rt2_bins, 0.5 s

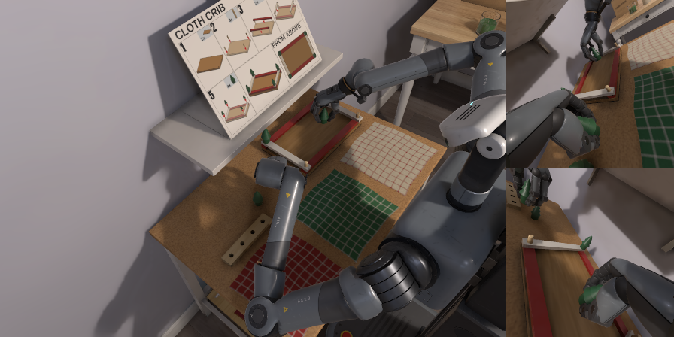R 589 -265 92, 5 4 -100, 78 62 7, 19, tips 17 28 123, 25 64 125, 6 63 125, -14 43 56. L 516 56 96, 3 -5 -100, -62 78 -5, 19, tips 17 -28 123, 25 -64 125, 6 -63 124, -13 -42 57. Base. Camera 15 584 1058, 49 -41 -77, -72 -69 -9

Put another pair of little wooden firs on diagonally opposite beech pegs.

0 165 70 126 128 127 148 246 128 128 128 128 128 128 128 128 128 128 128 128 129 72 126 128 128 128 244 128 128 128 128 128 128 128 128 128 128 128 128 128 128 128
